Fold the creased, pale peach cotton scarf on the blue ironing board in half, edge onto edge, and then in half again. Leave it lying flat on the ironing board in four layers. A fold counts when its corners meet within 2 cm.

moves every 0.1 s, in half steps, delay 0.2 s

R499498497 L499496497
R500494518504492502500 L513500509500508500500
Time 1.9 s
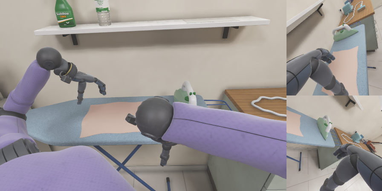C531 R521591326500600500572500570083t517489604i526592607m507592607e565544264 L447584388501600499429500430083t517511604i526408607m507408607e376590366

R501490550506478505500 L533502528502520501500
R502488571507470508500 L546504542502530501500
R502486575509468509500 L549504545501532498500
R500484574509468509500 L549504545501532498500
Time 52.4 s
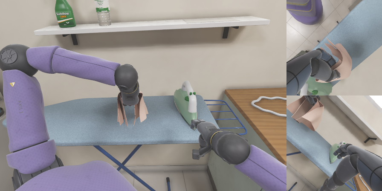C531 R548614357498593538496462593083t517489604i526592606m507592606e590588256 L484585395502524597501403524000t517468607i526453608m507453608e416534355

Lt505461477
Lt505460476i500528481m500518490
hold
hold
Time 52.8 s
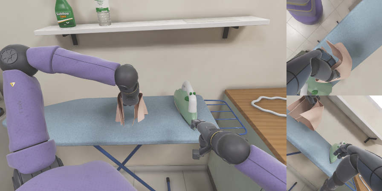C531 R548614357499593538496462593083t517489604i526592606m507592606e590588256 L484585395502524597501403524000t517468607i526453608m507452608e416534355

hold
hold
hold
hold
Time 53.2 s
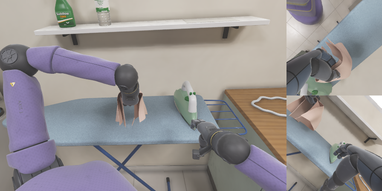C531 R548614357499593538496462593083t517489604i526592606m507592606e590588256 L484585395502524597501403524000t517468607i526453608m507452608e416534355

hold
hold
hold
hold
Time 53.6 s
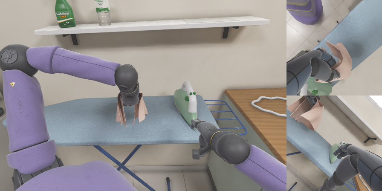C531 R548614357499593538496462593083t517489604i526592606m507592606e590588256 L484585395502524597501403524000t517468607i526453608m507452608e416534355

hold
hold
hold
hold
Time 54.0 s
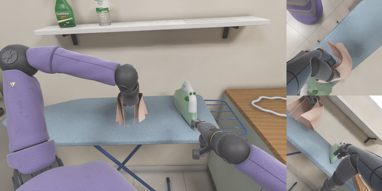C531 R548614357499593538496462593083t517489604i526592606m507592606e590588256 L484585395502524597501403524000t517468607i526453608m507452608e416534355

hold
hold
hold
hold
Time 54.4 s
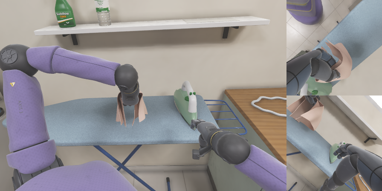C531 R548614357499593538496462593083t517489604i526592606m507592606e590588256 L484585395502524597501403524000t517468607i526453608m507452608e416534355

hold
hold
L503496499494504486500e483526529
L508494502490510472500e460552551
